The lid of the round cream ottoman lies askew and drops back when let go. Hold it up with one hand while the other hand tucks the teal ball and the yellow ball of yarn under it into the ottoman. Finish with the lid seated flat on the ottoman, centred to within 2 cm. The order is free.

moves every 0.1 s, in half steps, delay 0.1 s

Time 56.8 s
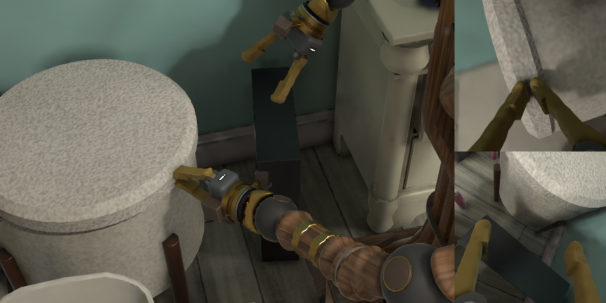C546 R499708499436575482456484588100e553603545 L461724455423517562514598489004e547681368

hold
hold
L525480480498500501517e499508461
L550468460498500501540e503514416
L572446442498500501540e500508378
L580432439499500498540e496494374
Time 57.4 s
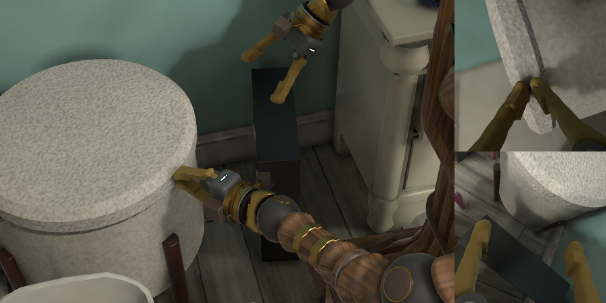C546 R499709499436575481456484588100e553603545 L463722452423518562514598489004e547682362

L571430447499500498540e494484394
L558440457500500500540e495482423
L536462475500500500540e499488456
L518480487501500502540
L507492496501502502540
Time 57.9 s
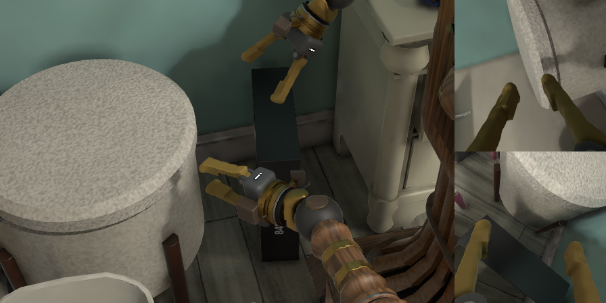C546 R499708499436575481456484588100e553603545 L476710442423519561514598488043e546679341

L504496500501500502537
L503496501500500500500
hold
hold
hold
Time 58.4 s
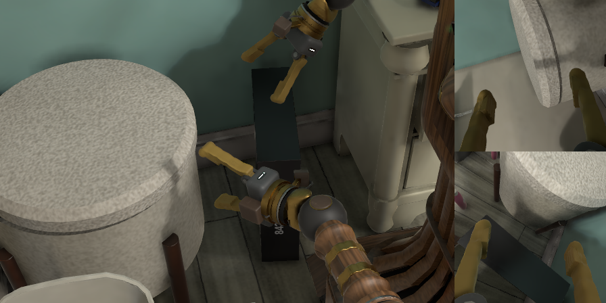C546 R499709499436575481456484588100e553603545 L477710441423518561514598488100e546679340

hold
hold
hold
L502498499
hold
hold
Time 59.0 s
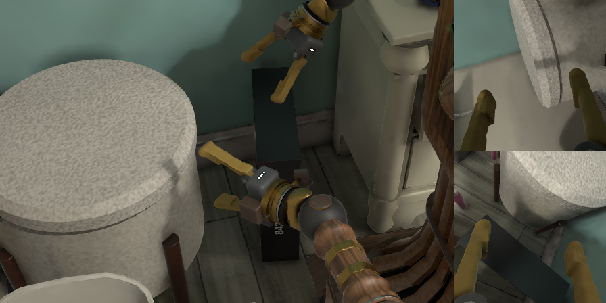C546 R499709499436575481456484588100e553603545 L477710441423518561514598488100e546679340

hold
hold
hold
hold
hold
